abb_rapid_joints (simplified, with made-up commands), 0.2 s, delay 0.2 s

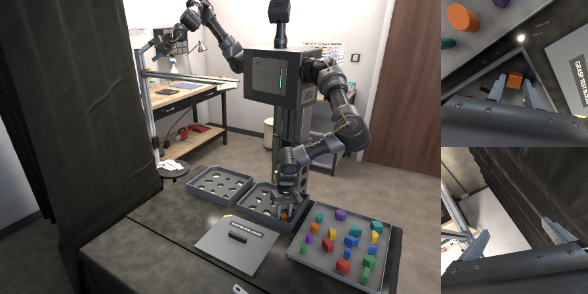R joints 161 32 -147 121 -81 -12 -130, 528 -471 657, 60 -62 -50, 80 44 41, 110. L joints 60 47 -100 98 -60 -24 16, 412 337 44, 0 0 -100, 87 -50 0, 37. Torso joints 859. Base. Camera 1201 874 815, -58 -69 -43, -75 66 -4
T_ROB_R: MoveAbsJ [160.7,31.8,-146.7,121.3,-80.8,-12.0,-130.3], v10, fine, tool0;
T_ROB_R: g_MoveTo 110.0;
T_ROB_L: MoveAbsJ [60.0,47.5,-99.6,98.4,-60.2,-23.9,16.2], v10, fine, tool0;
T_ROB_L: g_MoveTo 36.8;
Set_torso [859.2];
Set_base [0.0,0.0,0.0];

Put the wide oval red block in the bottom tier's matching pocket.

T_ROB_R: MoveAbsJ [160.7,31.6,-146.6,121.2,-80.9,-11.9,-130.3], v10, fine, tool0;
T_ROB_L: MoveAbsJ [65.0,55.6,-97.5,101.5,-64.2,-19.0,23.3], v300, fine, tool0;
